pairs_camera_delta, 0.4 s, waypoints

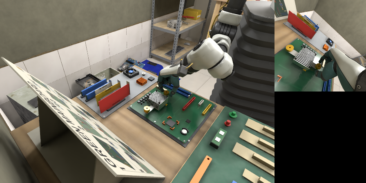R 119 -1 659, -1 78 63, -74 -43 52, 16, tips 15 25 124, 15 68 125, 7 44 66, -10 42 57, -22 41 53. Base. Camera 441, 1 -78 -62

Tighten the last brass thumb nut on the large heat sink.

position x=-1 y=-12 z=-9 rotation rx=+0.2 ry=-13.2 rz=-10.7 grip=+1 thumb thumb_x=+0 thumb_y=+0 thumb_z=+0 index index_x=-1 index_y=+0 index_z=+0 middle middle_x=-1 middle_y=-1 middle_z=+7 ring ring_x=+0 ring_y=-2 ring_z=+8 little little_x=+1 little_y=-1 little_z=+6
